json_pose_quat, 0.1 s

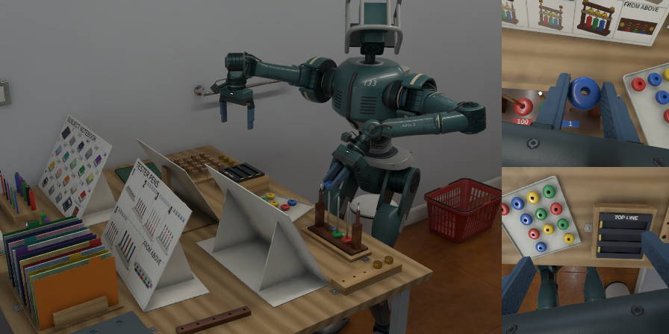R 544 -202 306, -1 0 -100, 0 -100 0, 110. L 545 189 192, 65 -27 -71, -38 -93 0, 32. Base. Camera 2068 1184 994, -70 -61 -38, -65 76 -1
{"right": {"position": [0.544, -0.202, 0.306], "rotation": [0.001, -1.000, 0.000, 0.003], "gripper": 0.110}, "left": {"position": [0.545, 0.189, 0.192], "rotation": [0.076, 0.906, -0.177, 0.376], "gripper": 0.032}, "base": [0.000, 0.000, 0.000]}

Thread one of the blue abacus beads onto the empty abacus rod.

{"left": {"position": [0.546, 0.188, 0.185], "gripper": 0.024}}
